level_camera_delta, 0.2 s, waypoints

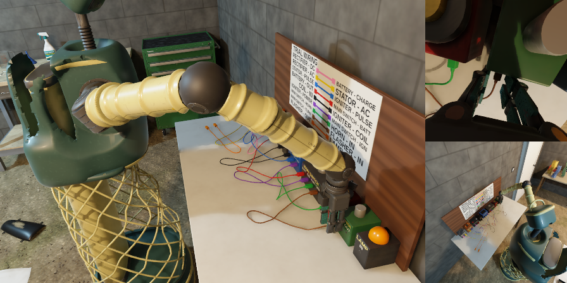R 323 793 753, 1 100 0, 17 0 -99, 30. Base. Camera 850, -4 51 86, 100 9 0

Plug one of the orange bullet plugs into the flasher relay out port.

R499497501500500500500 B500500500
